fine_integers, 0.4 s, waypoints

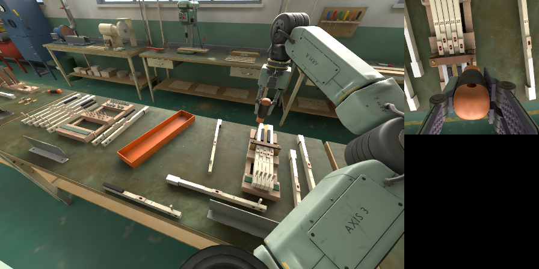R 772 -23 246, 0 0 -100, 10 99 0, 31. Base. Camera 235 29 539, 71 26 -66, 34 -94 0
77219,-2309,24598,1576,31328,-8,3069,0,0,0

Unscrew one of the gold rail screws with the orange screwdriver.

77358,-2184,24682,16096,27010,56,2122,4,-5,-1
